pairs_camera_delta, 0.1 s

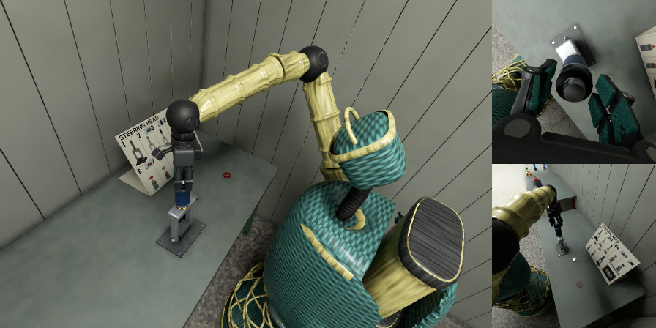R -202 49 756, -19 74 65, -27 -67 69, 58. Camera 887, 18 -74 -65

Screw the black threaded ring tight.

position x=-1 y=+0 z=+1 rotation rx=+5.3 ry=-19.6 rz=-17.6
